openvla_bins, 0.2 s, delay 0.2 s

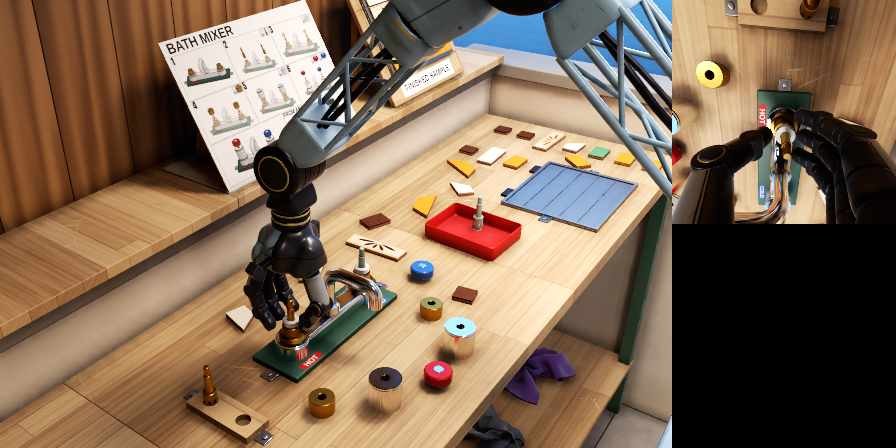R -73 150 1224, -2 86 51, -80 -32 50, 32, tips 0 -27 176, 30 22 177, 0 28 179, -30 22 177. Camera 820, -2 -87 -49

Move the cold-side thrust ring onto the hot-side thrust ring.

128 123 125 128 128 128 64 128 126 128 128 131 129 128 129 128 128 130 128
